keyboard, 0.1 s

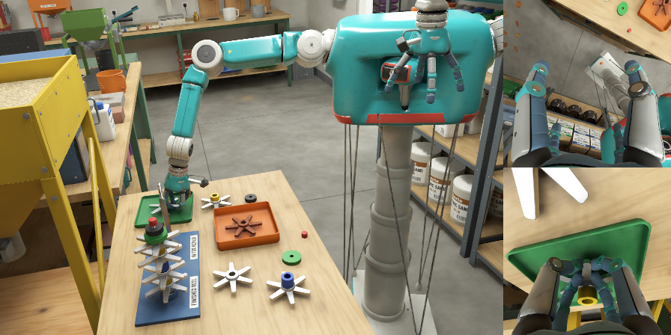R -305 724 1180, -21 98 3, -80 -15 -58, 16, tips 0 -14 121, 13 0 121, 0 15 122, -17 0 122. L 350 292 893, 0 100 0, -98 0 17, 126, tips 0 73 123, 73 0 123, 0 -73 123, -73 0 123. Base. Camera 1597, -4 46 89, 100 8 0

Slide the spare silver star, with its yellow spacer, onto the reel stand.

R> r2 x15
